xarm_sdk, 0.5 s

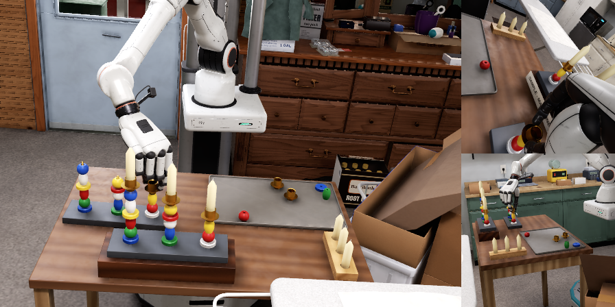R 654 -219 132, 1 2 -100, 77 64 2, 16, tips 19 39 176, 24 90 178, 10 63 99, -14 59 89, -31 58 80. Camera 1935 -219 874, -88 14 -45, 12 99 8
arm.set_servo_cartesian([653.6, -218.7, 131.6, 179.1, -0.5, 129.7])
arm.set_gripper_position(99)
arm.move_thumb(19.1, 39.2, 176.1)
arm.move_index(24.3, 90.1, 177.6)
arm.move_middle(9.6, 62.8, 99.1)
arm.move_ring(-13.7, 58.5, 88.8)
arm.move_little(-30.8, 57.7, 79.7)

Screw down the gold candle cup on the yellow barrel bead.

arm.set_servo_cartesian([653.6, -218.8, 131.6, 179.1, -0.5, 129.7])
arm.set_gripper_position(0)
arm.move_thumb(7.7, 56.0, 175.9)
arm.move_index(36.5, 74.2, 176.5)
arm.move_middle(9.6, 62.7, 98.3)
arm.move_ring(-13.8, 58.4, 88.3)
arm.move_little(-30.3, 57.8, 79.3)
